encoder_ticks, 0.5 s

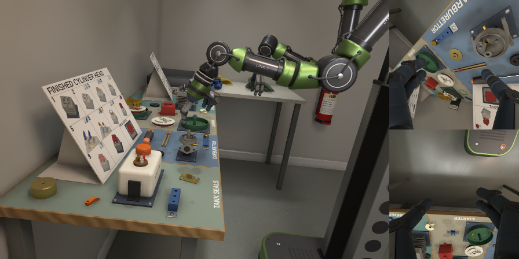R joints 10 -13 124 -37 -94 -118, 376 -338 176, 0 0 -100, -18 98 0, 73, tips 0 -46 146, 12 45 147, -12 45 147. L joints -5 20 80 -4 -73 -116, 647 108 154, 5 -52 -85, 64 67 -37, 93, tips 0 56 146, 12 -54 147, -12 -55 147. Torso joints 796. Base. Camera 607 1033 426, 4 -94 -34, -99 -7 9
2156,1897,3459,1624,982,703,73,0,-46,146,12,45,147,-12,45,147,1992,2281,2953,1998,1214,726,93,0,56,146,12,-54,147,-12,-55,147,796,0,0,2048

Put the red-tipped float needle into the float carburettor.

2156,1897,3459,1624,982,703,74,0,-46,146,12,45,147,-12,45,147,1981,2263,2964,2024,1221,750,76,0,48,146,12,-45,147,-12,-47,147,796,0,0,2048
